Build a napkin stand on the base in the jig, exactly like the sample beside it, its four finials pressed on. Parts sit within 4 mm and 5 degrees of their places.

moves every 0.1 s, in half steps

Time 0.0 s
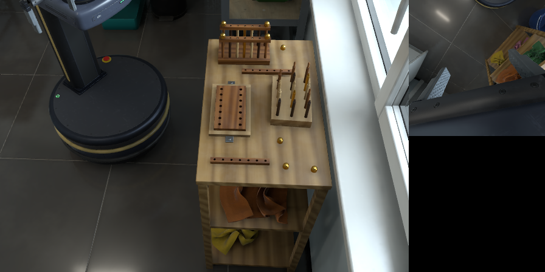C554 R392674481500600500563500577110e382588559

hold
B502499500
B506495502
B512489504
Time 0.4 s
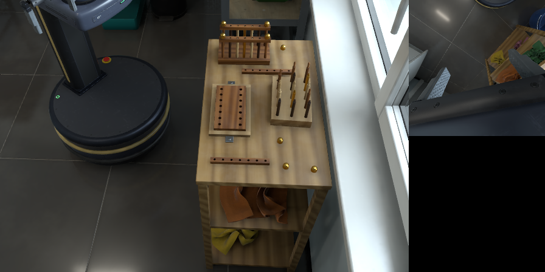C554 R392674480500600500563500578110e383588558

B518483505
B524479506
B530475508
B535470510
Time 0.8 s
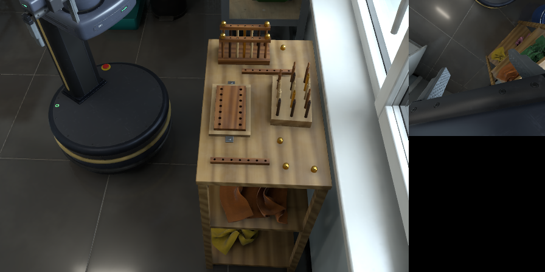C554 R397674465500600500561500579110e385588546

B539466512
B544462513
B547460513
B550457514
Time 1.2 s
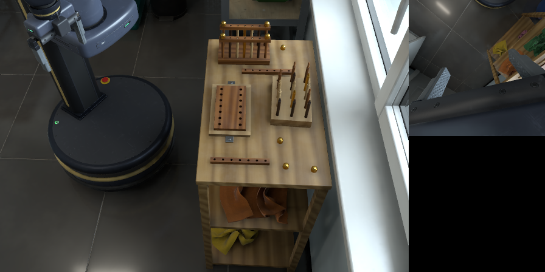C554 R407674442500600500558500581110e391588522

R500500500 B552455515
B553455515
B554454515
B554454515
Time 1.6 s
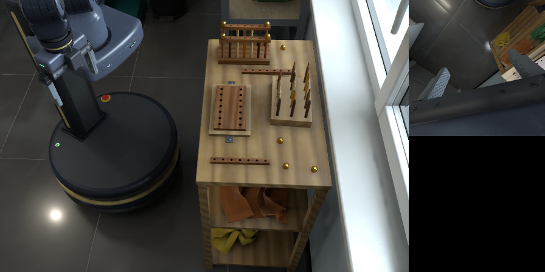C554 R419674413500600500555500584110e400588494

B553454515
B552455515
B550458514
B547461513
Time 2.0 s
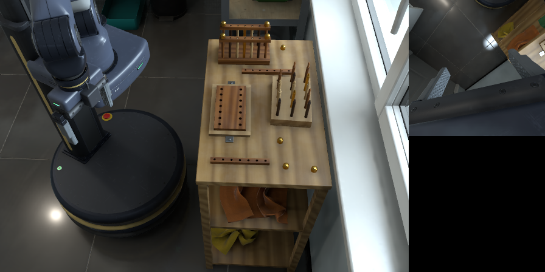C554 R431674390500600500551500586110e410588466

B543463512
B538466511
B534470510
B529475508
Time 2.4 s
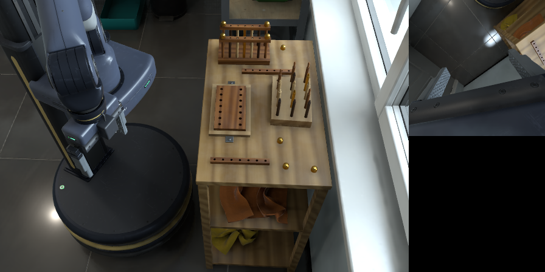C554 R443674368500600500548500588110e418588445

B524480507
B518485505
B512490503
B506495501
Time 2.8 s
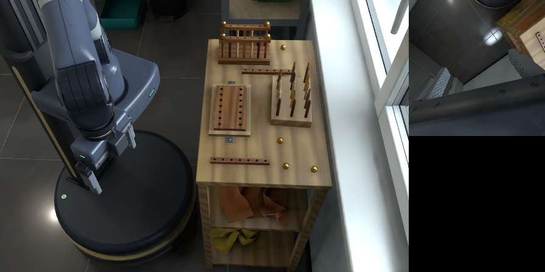C554 R448674360500600500547500588110e423588435

hold
hold
hold
hold
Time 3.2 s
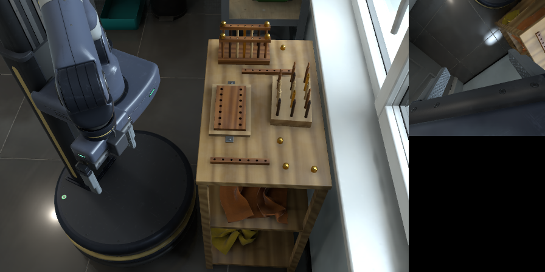C554 R448674360500600500547500588110e423588435

R515504516500508500460
R532510535498516499460
R550516554498520499460
R562520566500522500460
